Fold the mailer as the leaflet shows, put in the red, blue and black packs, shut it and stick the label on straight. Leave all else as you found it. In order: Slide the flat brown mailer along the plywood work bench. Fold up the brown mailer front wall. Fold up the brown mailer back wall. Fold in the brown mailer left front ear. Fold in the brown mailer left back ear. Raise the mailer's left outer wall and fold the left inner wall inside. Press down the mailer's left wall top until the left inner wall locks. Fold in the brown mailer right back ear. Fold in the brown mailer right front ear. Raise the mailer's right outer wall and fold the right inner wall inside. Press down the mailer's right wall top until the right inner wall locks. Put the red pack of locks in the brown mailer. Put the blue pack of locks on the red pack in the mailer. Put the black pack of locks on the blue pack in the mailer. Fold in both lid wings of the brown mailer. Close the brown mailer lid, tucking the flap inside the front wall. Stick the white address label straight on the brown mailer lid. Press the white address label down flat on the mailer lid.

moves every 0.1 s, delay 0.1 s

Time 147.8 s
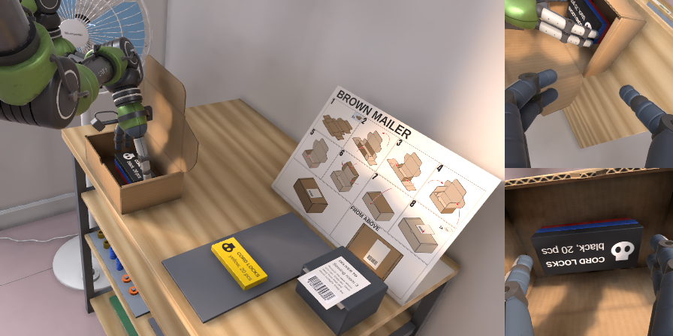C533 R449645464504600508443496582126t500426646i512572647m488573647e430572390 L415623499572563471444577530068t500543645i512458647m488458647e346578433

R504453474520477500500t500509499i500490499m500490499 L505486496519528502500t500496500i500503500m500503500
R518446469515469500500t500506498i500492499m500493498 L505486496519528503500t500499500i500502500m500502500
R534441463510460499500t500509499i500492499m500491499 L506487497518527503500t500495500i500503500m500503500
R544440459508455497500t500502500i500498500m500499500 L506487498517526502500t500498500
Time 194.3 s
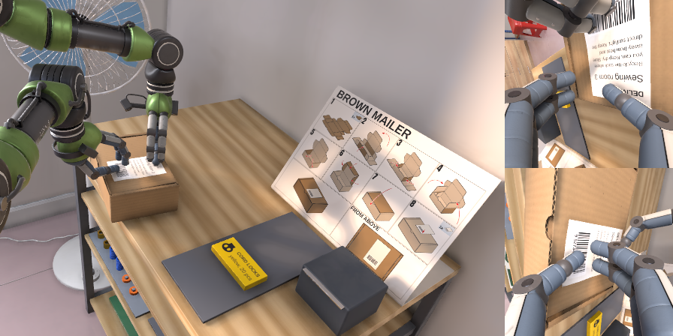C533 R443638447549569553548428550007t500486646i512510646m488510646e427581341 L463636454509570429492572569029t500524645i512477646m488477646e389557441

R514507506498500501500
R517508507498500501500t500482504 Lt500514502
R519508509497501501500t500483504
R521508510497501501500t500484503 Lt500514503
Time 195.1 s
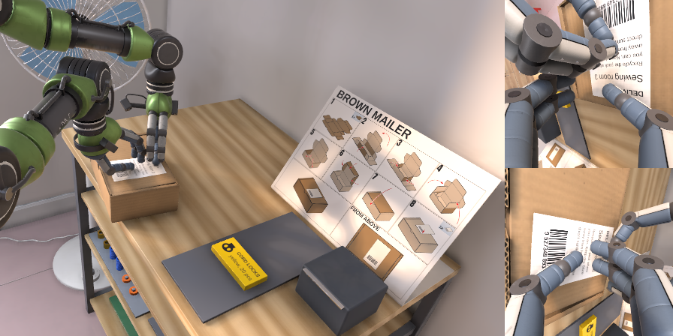C533 R451638451547573550550431553008t500485646i512510646m488510646e426581347 L463636454509570429492572569029t500524645i512477646m488477646e389557442

Rt500487504
Lt500515502
R503506500t500488504 L499503500
R502500499 L500498501
R500494499t500487504i500502500m500502500 L500492501t500516502i500499500m500499500
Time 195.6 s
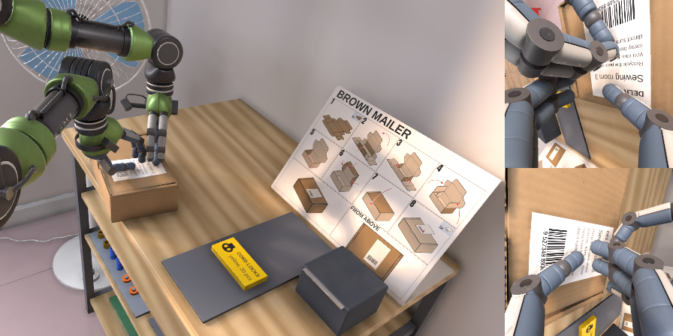C533 R451638451546573550550432553008t500485646i512510646m488510646e426581348 L463636454509570429492572569030t500524646i512477646m488477646e389557441

R499488497 L500485502
R498483495t500487502i500505501m500505501 L499479503t500516501i500495500m500495500
R501480486t500487500i500508501m500508501 L493474511t500510500
R506478477t500502497i500504500m500504500 L485470522t500500498i500492500m500492500
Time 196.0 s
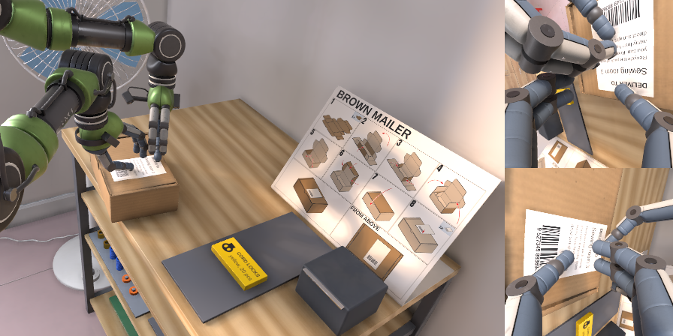C533 R452634451547573550550432554023t500473649i512513646m488513647e426581347 L464631455508570429492572569048t500540647i512475646m488475646e387559441

R515479462t500502497i500510500m500510500 L476468538t500493498
R525480448t500508497i500504500m500506500 L469468549t500501498i500500499m500496500
R533480436t500496498i500512500m500514500 L473473545t500494499i500507499m500505499
R535481432t500492499i500512500m500513500 L481481532t500498500i500501500m500499500
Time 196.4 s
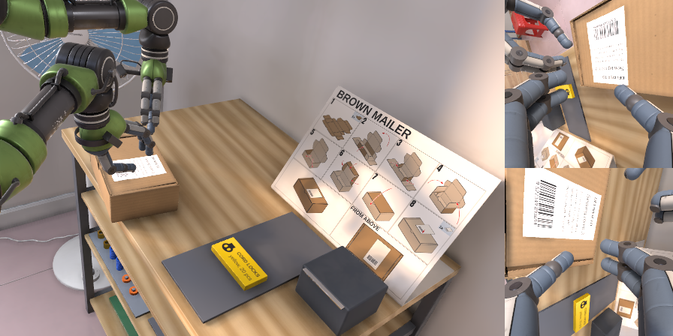C533 R457627437546573550550432554029t500475646i512521647m488521647e424580337 L456620468509570429492572569053t500539645i512468646m488469646e383560444

R525486448m500510500 L489490516t500489499i500505499m500505499
R513492471 Lt500498500i500496500m500496500
hold
L499500501m500495501
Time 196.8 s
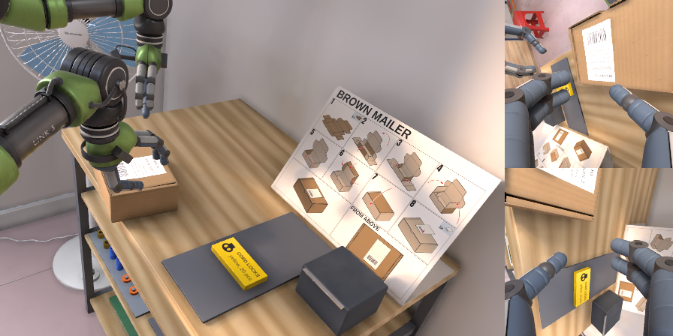C533 R465622421546573550550432553048t500466646i512532647m488532647e416577323 L453617474509570429492572569044t500532645i512471646m488471646e382559448

hold
hold
hold
hold
